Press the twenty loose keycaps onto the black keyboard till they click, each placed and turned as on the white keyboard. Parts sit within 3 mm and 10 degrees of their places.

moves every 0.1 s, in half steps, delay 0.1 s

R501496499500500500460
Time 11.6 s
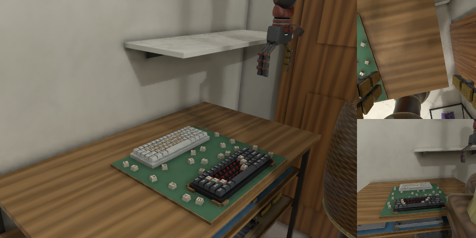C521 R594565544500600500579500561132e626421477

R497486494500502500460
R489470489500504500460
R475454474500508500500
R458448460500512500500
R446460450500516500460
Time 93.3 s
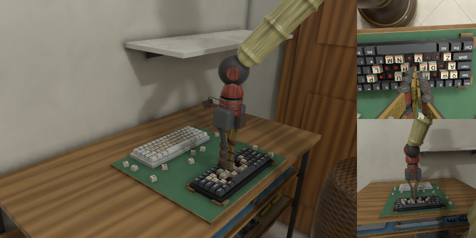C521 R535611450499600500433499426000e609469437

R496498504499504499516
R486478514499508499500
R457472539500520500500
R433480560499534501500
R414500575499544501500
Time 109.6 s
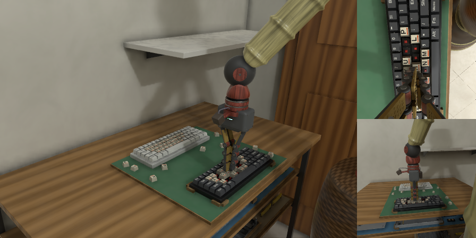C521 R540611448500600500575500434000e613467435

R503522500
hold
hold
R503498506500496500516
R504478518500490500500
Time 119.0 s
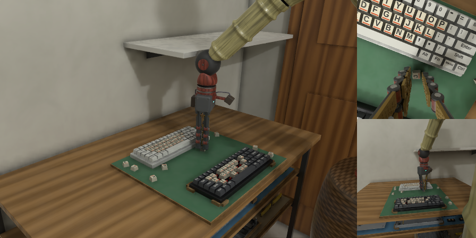C521 R523615493500600500530500595022e595478456

R503502500
hold
hold
R501496499500500500489
hold
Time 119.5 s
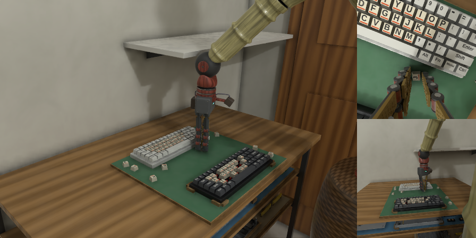C521 R523616493500600500530500595022e595479456

hold
hold
hold
hold
hold
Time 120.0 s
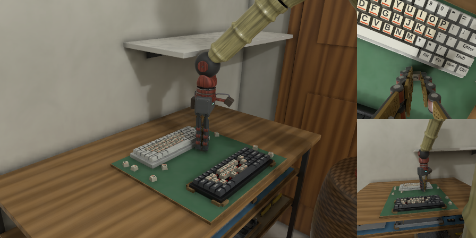C521 R523616493500600500530500595015e595479456

hold
R507478493500510500496
R513460485500524500500
R522444468500548500500
R530446454500568500500
R536462445500582500500
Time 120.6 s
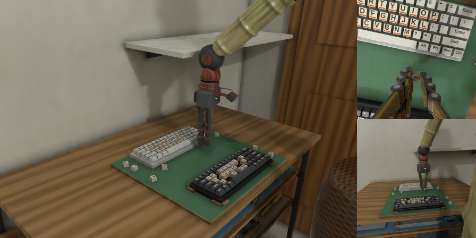C521 R526608488499600500552500586015e599475453

R538484444499586499500
R538498444499586499500
R536498445499586499500
R538498444499588499500
R538496444499588499500
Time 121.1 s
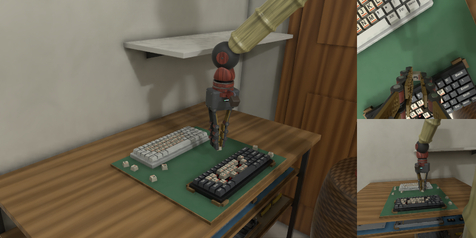C521 R535606474500600501596500527014e609469445

R538496444500588500500
R538496444499586501500
R536498445499586501500
R533500448499580499500
R526504461499562499500
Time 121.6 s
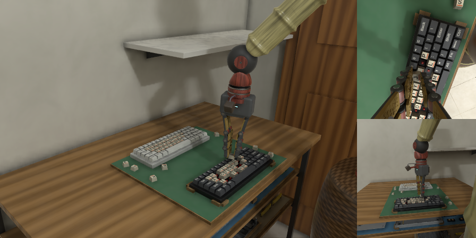C521 R543606460499600501588501452014e617466438

R517510475499538499500
R509508489499518501500
hold
hold
R503494500500500500500
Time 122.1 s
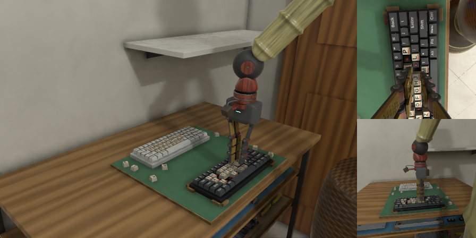C521 R546608455500600500574500433014e619465437

R503496500
R501500501
R501506501500498500500
R501508501
R503508500
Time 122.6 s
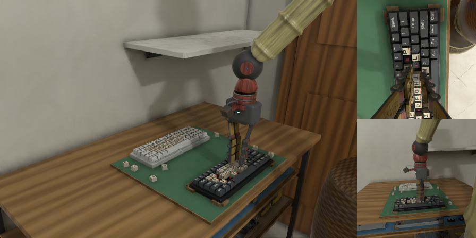C521 R546609455500600500574500433014e618466437

hold
R504502499500500500510
R503498500500500500504
R503498500
hold
